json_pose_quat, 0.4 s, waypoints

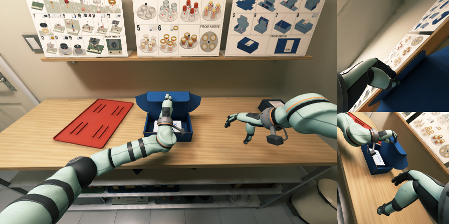R 441 -248 180, 6 4 -100, 88 48 8, 70, tips 13 -2 104, 18 80 106, 4 80 105. L 629 2 203, 99 0 -17, -17 0 -99, 0, tips 14 -35 104, 17 -46 105, 8 -48 105. Base. Head 0 33. Camera 142 -1 526, 77 0 -64, 0 -100 0
{"right": {"position": [0.441, -0.248, 0.180], "rotation": [0.017, 0.510, 0.859, 0.034], "gripper": 0.070, "thumb": [0.013, -0.002, 0.104], "index": [0.018, 0.080, 0.106], "middle": [0.004, 0.080, 0.105]}, "left": {"position": [0.629, 0.002, 0.203], "rotation": [0.458, -0.539, 0.540, -0.456], "gripper": 0.000, "thumb": [0.014, -0.035, 0.104], "index": [0.017, -0.046, 0.105], "middle": [0.008, -0.048, 0.105]}, "base": [0.000, 0.000, 0.000], "head": [0.005, 0.573]}

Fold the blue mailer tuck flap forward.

{"right": {"position": [0.443, -0.249, 0.179], "rotation": [0.017, 0.511, 0.859, 0.033], "index": [0.017, 0.081, 0.106], "middle": [0.004, 0.081, 0.105]}, "left": {"position": [0.627, 0.002, 0.228], "rotation": [0.412, -0.575, 0.575, -0.410], "gripper": 0.003, "thumb": [0.013, -0.033, 0.104], "index": [0.017, -0.048, 0.105]}, "head": [0.008, 0.573]}
